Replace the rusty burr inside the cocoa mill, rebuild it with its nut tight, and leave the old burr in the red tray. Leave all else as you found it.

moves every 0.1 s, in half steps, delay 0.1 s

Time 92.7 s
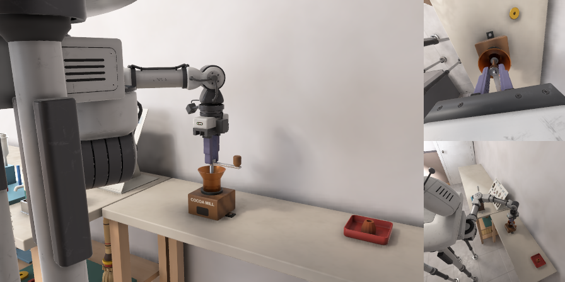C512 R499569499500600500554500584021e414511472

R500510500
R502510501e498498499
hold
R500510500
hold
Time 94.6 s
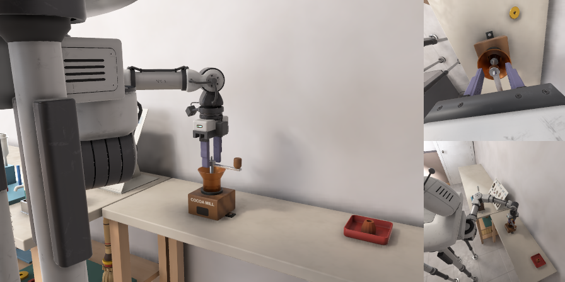C512 R499570499500600500554500584048e413511472

R500474500500498500500
R498458506500492500500
R496448515500484500500
R490460540500464500500e506474495
R483478565498444499500e510478497
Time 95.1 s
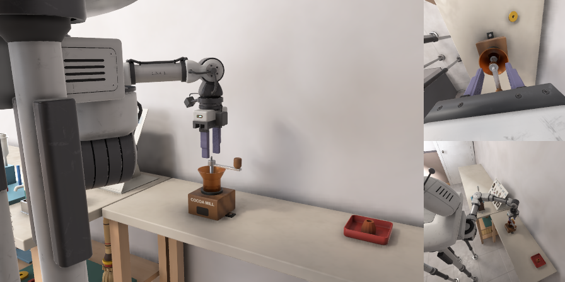C512 R499560502500600501546499589048e414507471

R478494574498432499500e510486500
R479502570500428500500e510494503
R480512563500426500500e514496505
R482522557500426500500e511502506
R484534551502428501500e510506507
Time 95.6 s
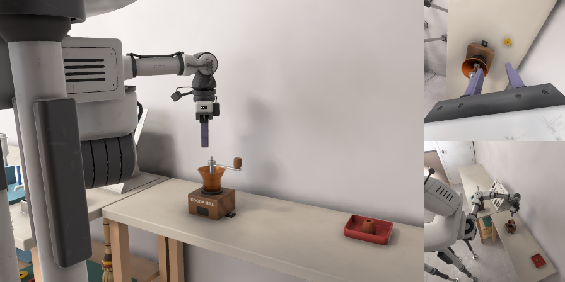C512 R493561519500600499485501599048e417505472

R487544543502428501500e510508507
R490552535500426500500
R492558530501426498500
R493566522501428498500e505520509
R495572516500428500500
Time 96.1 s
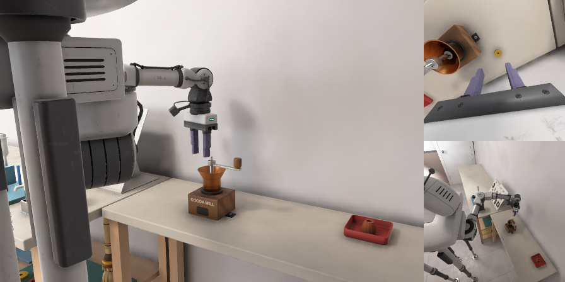C512 R490574529500600500427500569048e419509474

R497580510500436500500
R498586506502450501500
R499570502500472500500e502524507
R500546500501490498500e504514505
R500520500e499508502
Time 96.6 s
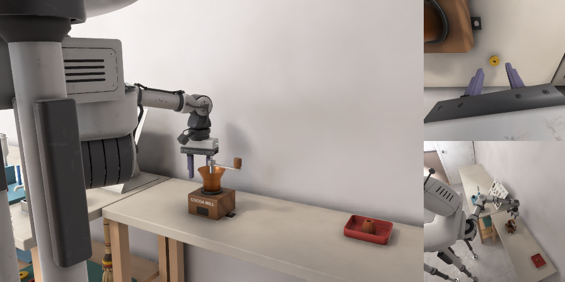C512 R490593531500600499405500532048e420516476

hold
R500500500
hold
hold
R500508500
R500518500
